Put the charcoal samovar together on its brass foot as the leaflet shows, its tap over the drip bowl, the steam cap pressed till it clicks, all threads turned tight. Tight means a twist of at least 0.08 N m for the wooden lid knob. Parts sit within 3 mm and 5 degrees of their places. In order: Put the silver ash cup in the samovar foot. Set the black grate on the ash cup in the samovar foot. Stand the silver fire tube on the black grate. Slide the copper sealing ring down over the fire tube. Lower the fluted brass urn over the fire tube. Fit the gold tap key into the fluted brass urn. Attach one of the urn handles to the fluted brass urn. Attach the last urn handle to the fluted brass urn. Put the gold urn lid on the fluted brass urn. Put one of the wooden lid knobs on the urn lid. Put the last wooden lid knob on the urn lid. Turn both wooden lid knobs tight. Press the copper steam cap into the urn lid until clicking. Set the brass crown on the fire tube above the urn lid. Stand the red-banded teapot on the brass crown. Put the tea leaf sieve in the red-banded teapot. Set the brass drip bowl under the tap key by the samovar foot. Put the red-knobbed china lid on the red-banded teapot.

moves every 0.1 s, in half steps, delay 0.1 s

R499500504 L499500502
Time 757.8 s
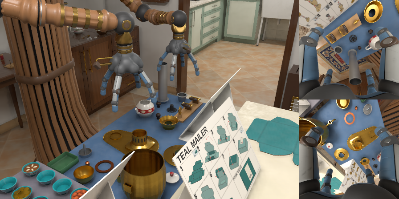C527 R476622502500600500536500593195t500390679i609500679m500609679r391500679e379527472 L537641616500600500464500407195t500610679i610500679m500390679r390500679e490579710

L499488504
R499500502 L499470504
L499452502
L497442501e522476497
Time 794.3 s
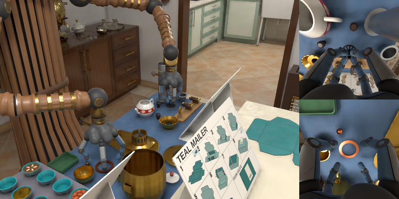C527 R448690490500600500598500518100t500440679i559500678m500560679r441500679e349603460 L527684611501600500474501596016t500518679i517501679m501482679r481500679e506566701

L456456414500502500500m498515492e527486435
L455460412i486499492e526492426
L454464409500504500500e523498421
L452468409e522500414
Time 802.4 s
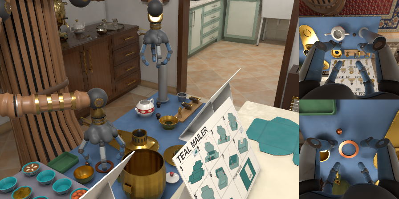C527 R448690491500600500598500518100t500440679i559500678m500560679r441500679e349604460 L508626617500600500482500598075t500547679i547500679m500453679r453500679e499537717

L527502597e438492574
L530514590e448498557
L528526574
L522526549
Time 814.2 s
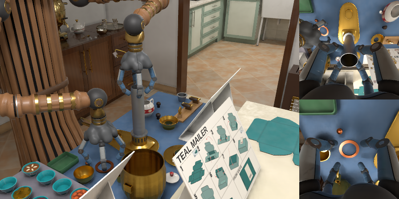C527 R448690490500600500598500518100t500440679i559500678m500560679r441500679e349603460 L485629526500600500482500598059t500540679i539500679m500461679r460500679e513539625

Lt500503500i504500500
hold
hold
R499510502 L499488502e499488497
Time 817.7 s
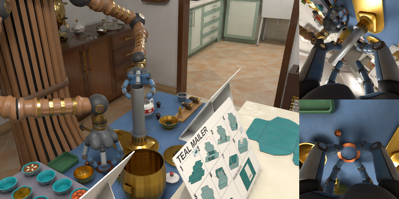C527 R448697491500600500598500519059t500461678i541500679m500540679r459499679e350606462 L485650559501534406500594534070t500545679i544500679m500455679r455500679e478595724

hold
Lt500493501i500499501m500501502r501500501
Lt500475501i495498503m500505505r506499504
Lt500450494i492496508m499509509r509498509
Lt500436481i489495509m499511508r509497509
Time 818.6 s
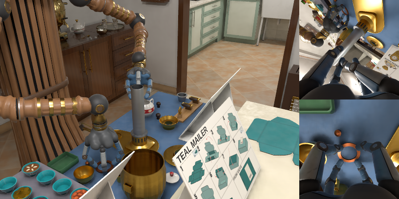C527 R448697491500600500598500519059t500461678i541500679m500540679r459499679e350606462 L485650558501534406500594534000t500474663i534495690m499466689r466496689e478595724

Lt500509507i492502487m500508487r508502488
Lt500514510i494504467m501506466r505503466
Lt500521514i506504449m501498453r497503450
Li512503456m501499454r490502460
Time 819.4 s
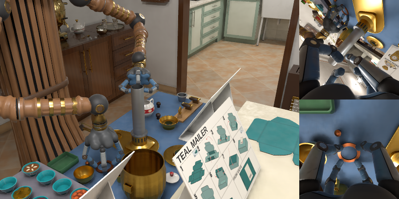C527 R448697491500600500598500519059t500461678i541500679m500540679r459499679e350606462 L485650558501534406500594534009t500495676i533500636m500467635r467500636e478595724

R497490501 L499504485t500504503
R497466501 L499508466m500500499
R503440503500498500500 L498510453
R510420508500494500500e515462480 L497512451
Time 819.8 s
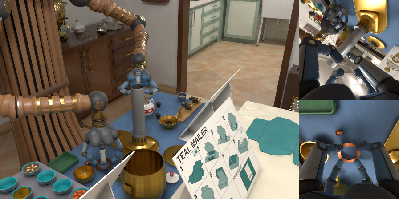C527 R448692491500600500598501519059t500461678i541500679m500540679r459499679e350605461 L485651553500534406500594534015t500500679i534500632m500466632r466500632e479597721

R514406515502490501500e525454476 L498512449
R518398516500486500500e531450476 L498512449
R518396521500486500500e535448478 L500512456
R517394520500486500500 L498508461
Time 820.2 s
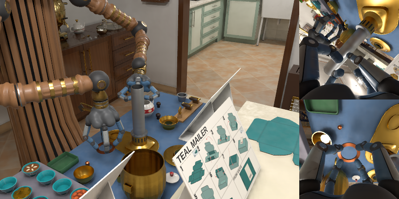C527 R451671494500600499596500527059t500461678i541500679m500540679r459499679e353596457 L485653542500534406500594534015t500500679i534500632m500466632r466500632e482605711

R516394522502484501500 L497506476
R516394522501484503500
R519394527499484502500e549438486
R520396530500484500500e549440491
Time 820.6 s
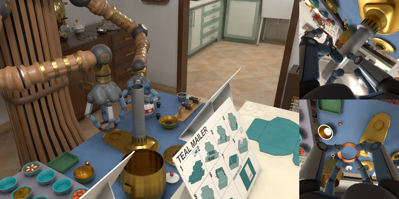C527 R455647498500600500593500538059t500461678i541500679m500540679r459499679e361585453 L485654538501534406500594534015t500500679i534500632m500466632r466500632e482609706

R523398533502482501500e552444496
R526402536502480501500e559442500
R535408541500478500500e571440508
R545416548500478500500e577442515
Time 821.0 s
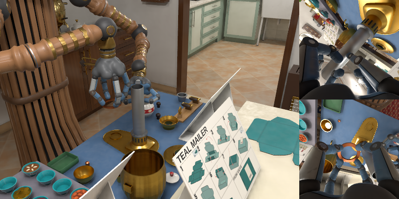C527 R461625506500600500586500551059t500461678i541500679m500540679r459499679e371572452 L485654538501534406500594534015t500500679i534500632m500466632r466500632e482609706

R557432557500476500500e584420519
R567452564500476500500e593420530
R570474563500478500500e588454539
R566494555503482499500e575484541
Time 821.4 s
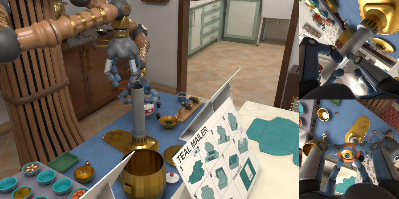C527 R474611518499600499576501565059t500461678i541500679m500540679r459499679e389557456 L485654538501534406500594534015t500500679i534500632m500466632r466500632e482609706

R551506538501488498500
R532508523501492498500
R513506511
R501502503
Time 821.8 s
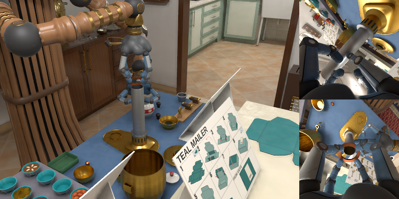C527 R485612526499600500570501572059t500461678i541500679m500540679r459499679e402555464 L485654538501534406500594534015t500500679i534500632m500466632r466500632e482609706

hold
hold
hold
hold
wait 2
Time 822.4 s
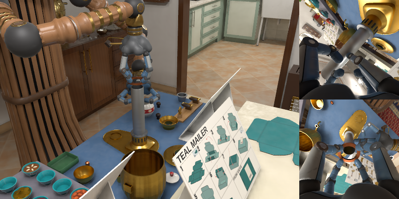C527 R485612526500600500570500572059t500461678i541500679m500540679r459499679e403555464 L485654538501534406500594534015t500500679i534500632m500466632r466500632e482609706

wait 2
R495508503496500494500
R492514506493500489500
R489516507493500489500
R490516505493500489500
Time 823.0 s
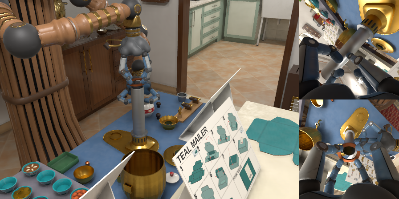C527 R485614527505600497570499572059t500461678i541500679m500540679r459499679e402556463 L485654538501534406500594534015t500500679i534500632m500466632r466500632e482609706

R492514504495500490500
R493510502496500492500
R495510503
R496510501
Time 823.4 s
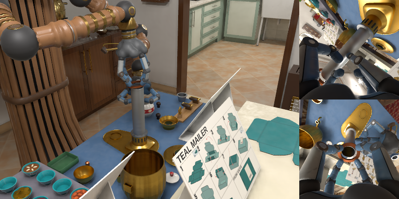C527 R484617528511599493570497572059t500461678i541500679m500540679r459499679e400557462 L485654538501534406500594534015t500500679i534500632m500466632r466500632e482609706

R501508496
R504504493
R507506492509500511500
R506508494516500522500e520504515
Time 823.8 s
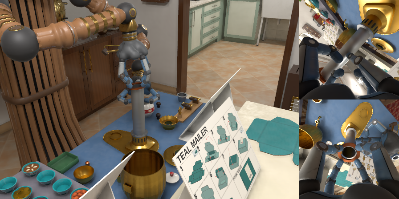C527 R485618527510599494570498572059t500461678i541500679m500540679r459499679e400558462 L485654538501534406500594534015t500500679i534500632m500466632r466500632e482609706

R503510497511500516500e515502511
R497512501e505502504
R496526501
R496540499
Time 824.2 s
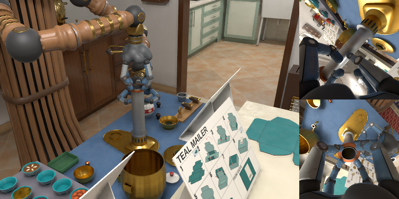C527 R485621527500600501570500572059t500461678i541500679m500540679r459499679e402559464 L485654538501534406500594534015t500500679i534500632m500466632r466500632e482609706

R496556499
R498566499
R497568501e498530506
R496566501e496528505
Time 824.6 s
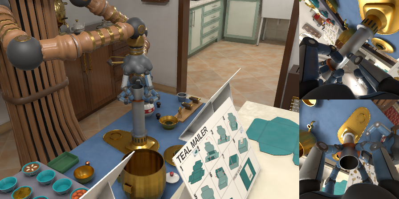C527 R485634527500600501570500571059t500461678i541500679m500540679r459499679e401566465 L485654538501534406500594534015t500500679i534500632m500466632r466500632e482609706

R496552499e498524506
R496540501e500520506
R497530501e501514504
R498524499e503510505
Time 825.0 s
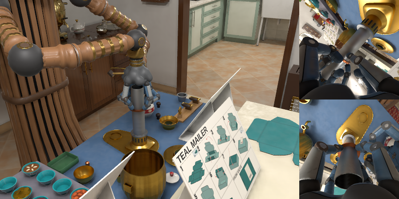C527 R485645527500600500570500572059t500461678i541500679m500540679r459499679e400572466 L485654538501534406500594534015t500500679i534500632m500466632r466500632e482609706

hold
hold
R496500501
hold
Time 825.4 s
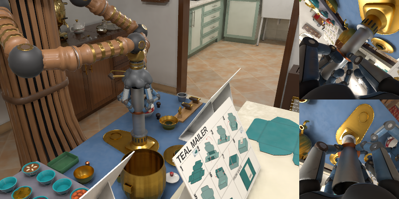C527 R485647527500600501570500572059t500461678i541500679m500540679r459499679e400573466 L485654538501534406500594534015t500500679i534500632m500466632r466500632e482609706

hold
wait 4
R498502499m500488496 L498504499
Rt500501499i495500498m500495498r506501497 L498522499
R498496499t500489500i508500500m500509500r493501499 L498540499
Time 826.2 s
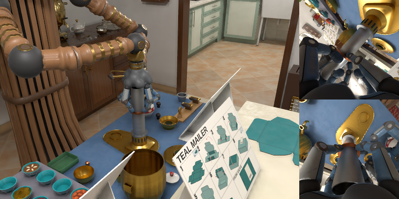C527 R485647527500600501570500571059t500461678i541500679m500540679r459499679e400573466 L485655538501534406500594534015t500500679i534500632m500466632r466500632e482609706

R498474499t500481500i517500500m500518500r483501500 L497550501
R497448501t500481501i518500501m500520501r481501501 L496554501
R497426501m500513500 L496554501
R496416499i505500500r494500500e509448492 L497552501
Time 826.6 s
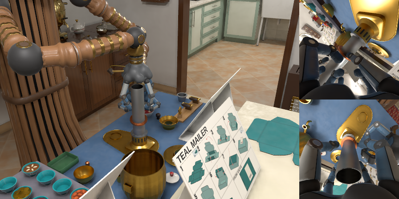C527 R485639527500600501570499571093t500443679i556500679m500556679r444500679e400571466 L485666538501534406500594534015t500501679i534500632m500466632r466500632e480612704

R496420494 L497552501t500499499
R495432488t500498500i502500500m500503500r498500500 L498550499
R492448480501512503500t500492500i508500500m500508500r493500500 L499538504
R490460474499522502500t500487500i513500500m500513500r487500500 L499524508
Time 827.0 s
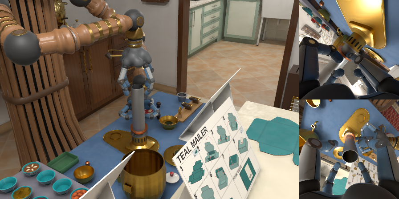C527 R485623525500600501571499571099t500440679i559500679m500559679r441500679e401562464 L485677538501534406500594534015t500500679i534500632m500466632r466500632e478616702

R488474467500522500500t500483500i517500500m500517500r483500500 L498516512
R486486460500520500500t500483500i518500500m500518500r481500500 L498512514
R484502438500522500500t500482500i519500500m500519500r481500500e467492479 L496504524
R485514417500526500500t500482500i519500500m500519500r481500500 L497498535
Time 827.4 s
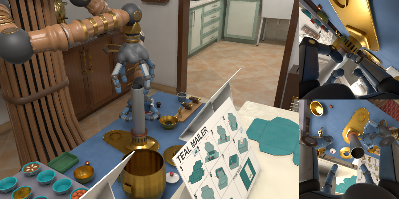C527 R483618517500600501582500558138t500421679i578500679m500578679r422500679e396559461 L485680541501534406500594534015t500500678i534500632m500466632r466500632e477617703

R487524403500524500500t500483500i519500500m500519500r481500500 L500494538503500499500
R492532403500522500500t500485500i519500499m500518500r482500499 L503492535506500496500
R497540405500520500500t500484499i517500499m500517499r483500499 L507492530518504485500
R504544404498518499500t500489500m500511500e474508489 L508492526529506476500
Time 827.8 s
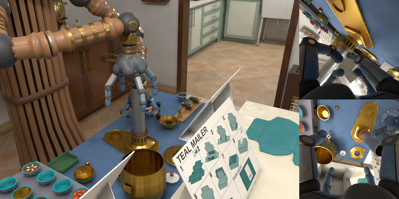C527 R481623496500600501591500542183t500399679i602500679m500602679r399500679e386561455 L486678549502538407502593538015t500500678i534500632m500466632r466500632e476613709

R509546406498514499500 L513490523536508472500
R511548409498514499500t500498500 L517490525540510469500
R512550411498514499500 L523490526542514469500
R514550412498512499500 L527488528542516469500
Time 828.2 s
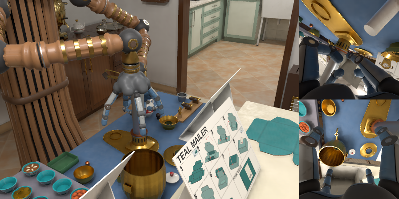C527 R483634476499600501595500531195t500390679i610500678m500610679r390500679e381565454 L489677555507560420525576560015t500500678i534500632m500466632r466500632e485602710

R518552413498510499500 L531488529543516470500
R519552416496510499500e520508511 L532490530545516472500
R519550422497510497500 L537488529544518474500
R518544430497508497500 L539488529545520477500
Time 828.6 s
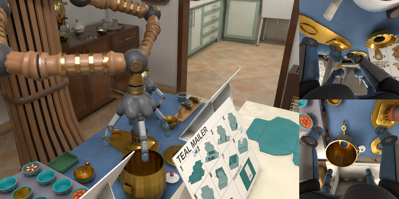C527 R487645457499600501597501523195t500390679i610500679m500610679r390500679e383569455 L497675563513580442547547575015t500500678i534500632m500466632r466500632e503579699

R515534448499506497500 L540488532547520479500
R511522468498504499500 L544488531547522479500
R505510485496502499500 L546490532548522482500
L550490533547522484500e516402387
